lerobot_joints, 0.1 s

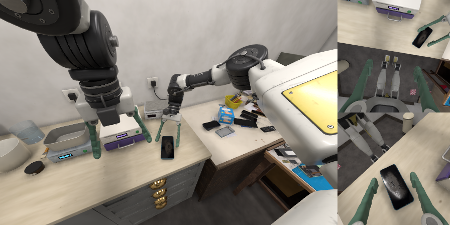R joints 130 19 -130 71 -54 61 -174, 559 -168 52, -49 41 -77, 64 77 0, 99. L joints 156 6 -94 105 -79 36 -168, 434 11 279, 0 0 -100, 0 -100 0, 124. Torso joints 445. Head -22 38. Camera 202 -32 549, 73 -30 -62, -37 -93 0
{"right_j1.pos": 130.0, "right_j2.pos": 19.4, "right_j3.pos": -130.1, "right_j4.pos": 70.7, "right_j5.pos": -54.3, "right_j6.pos": 61.2, "right_j7.pos": -173.6, "right_grip.pos": 80, "left_j1.pos": 155.7, "left_j2.pos": 5.6, "left_j3.pos": -94.0, "left_j4.pos": 105.0, "left_j5.pos": -79.0, "left_j6.pos": 35.8, "left_j7.pos": -168.4, "left_grip.pos": 100, "t1.pos": 445.3, "pan.pos": -22.0, "tilt.pos": 38.0}

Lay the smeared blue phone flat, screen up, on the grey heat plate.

{"right_j1.pos": 128.3, "right_j2.pos": 19.2, "right_j3.pos": -130.4, "right_j4.pos": 70.1, "right_j5.pos": -53.1, "right_j6.pos": 60.2, "right_j7.pos": -173.6, "right_grip.pos": 80, "left_j1.pos": 155.7, "left_j2.pos": 5.6, "left_j3.pos": -94.0, "left_j4.pos": 105.1, "left_j5.pos": -79.0, "left_j6.pos": 35.8, "left_j7.pos": -168.3, "left_grip.pos": 100, "t1.pos": 445.3, "pan.pos": -22.0, "tilt.pos": 38.0}
